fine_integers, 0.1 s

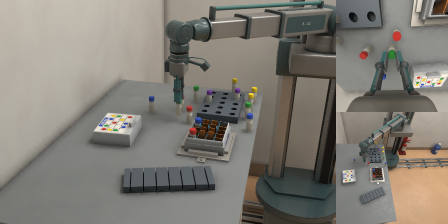R 574 -516 93, 0 0 -100, 100 -3 0, 19. Base. Camera 1866 -237 635, -88 -22 -41, -24 97 0
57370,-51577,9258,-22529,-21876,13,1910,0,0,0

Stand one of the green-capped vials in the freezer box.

58703,-50054,14658,-22521,-21867,14,1422,0,0,0
